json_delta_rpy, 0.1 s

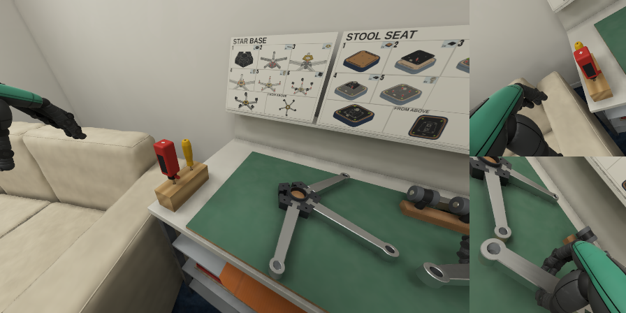R 327 -480 82, -1 0 -100, 100 -2 -1, 24, tips 15 27 124, 24 66 125, 7 67 125, -10 42 56, -22 42 51. L 458 365 284, -1 -1 -100, -98 20 0, 96, tips 15 12 123, 21 -106 124, 4 -106 125, -13 -107 122, -28 -104 102. Base. Head 0 20. Camera 194 2 433, 84 0 -54, 0 -100 0

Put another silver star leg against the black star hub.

{"right": {"grip": 0.10}, "base": {"forward": -0.6, "left": 9.0, "turn_left": 2.0}}
